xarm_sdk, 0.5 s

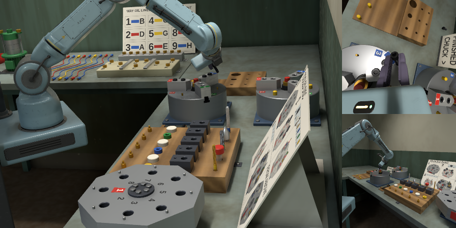R 683 -129 165, 46 59 -66, 88 -22 42, 15. Base. Camera -165 -1643 622, 37 86 -35, 90 -43 -9
arm.set_servo_cartesian([683.1, -129.4, 165.5, 147.9, -38.4, 97.0])
arm.set_gripper_position(176)
base.move(0.0, 0.0, 0.0)

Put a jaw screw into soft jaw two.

arm.set_servo_cartesian([609.4, -207.2, 194.7, 177.1, -79.2, 58.7])
arm.set_gripper_position(0)
base.move(0.1, 0.1, 0.0)
